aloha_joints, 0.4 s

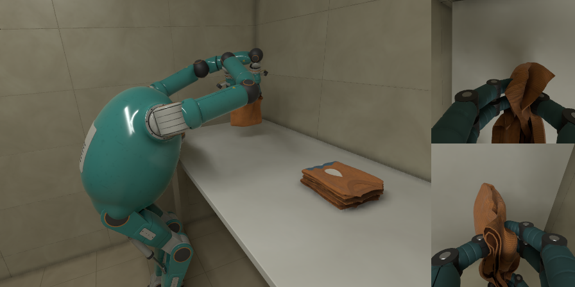R joints 124 25 -54 81 79 -90 -8, 531 157 241, 31 35 -89, -6 94 35, 4, tips 0 -12 143, 12 8 145, -12 9 146. L joints 137 41 -90 53 -91 104 -53, 662 176 244, 16 36 -92, 3 -93 -36, 6, tips 0 31 144, 12 8 143, -12 8 143. Torso joints 375. Base. Camera -101 -1062 490, 36 87 -34, 92 -40 -5
[2.390, 0.717, -1.563, 0.923, -1.580, 1.824, -0.933, 0.05, 0.000, 0.031, 0.144, 0.012, 0.008, 0.143, -0.012, 0.008, 0.143, 2.168, 0.438, -0.942, 1.411, 1.371, -1.564, -0.139, 0.03, 0.000, -0.012, 0.143, 0.012, 0.008, 0.145, -0.012, 0.009, 0.146, 0.375, 0.000, 0.000, 0.000]

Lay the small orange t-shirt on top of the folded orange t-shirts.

[2.396, 0.680, -1.578, 0.856, -1.603, 1.821, -0.970, 0.00, 0.000, 0.012, 0.138, 0.012, 0.018, 0.136, -0.012, 0.019, 0.136, 2.165, 0.441, -0.935, 1.389, 1.366, -1.548, -0.169, 0.00, 0.000, 0.006, 0.134, 0.012, -0.009, 0.137, -0.012, -0.009, 0.138, 0.375, 0.000, 0.000, 0.000]
